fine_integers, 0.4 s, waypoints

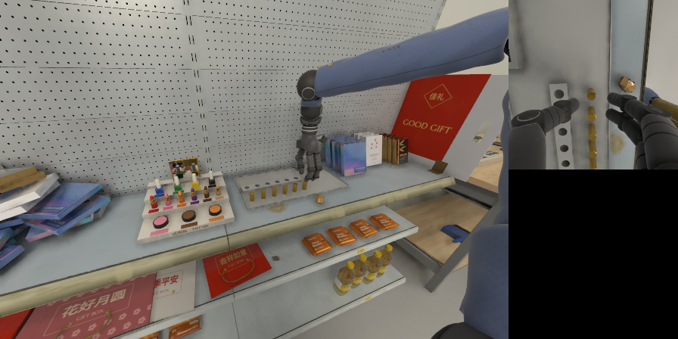R 681 -444 87, -7 -2 -100, -100 7 7, 46, tips 0 -35 176, 15 33 178, -15 33 178. Base. Head -18 28. Camera 142 -35 451, 84 -27 -47, -31 -95 0
68091,-44400,8738,20979,-22466,-487,4570,0,-3497,17644,1517,3323,17793,-1517,3324,17769,0,0,0,-3157,4873

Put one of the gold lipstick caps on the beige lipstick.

68091,-44400,8338,20955,-22497,-463,4497,0,-3295,17647,1517,3141,17797,-1517,3193,17773,-2,16,2,-3150,4873
